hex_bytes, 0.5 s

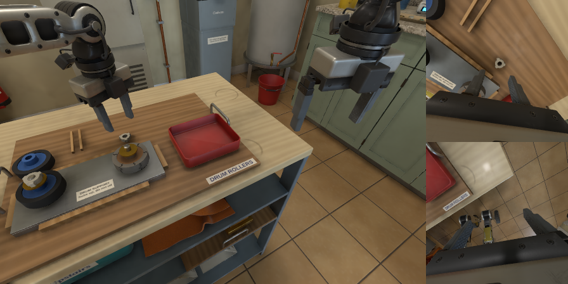R 207 223 299, 0 100 0, 98 0 19, 110. L -228 301 401, 1 100 0, 52 0 85, 51. Base. Camera 386, 0 68 73, 100 0 0

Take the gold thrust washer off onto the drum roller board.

80080080080080080000043D5AC6F580680080281C800800800
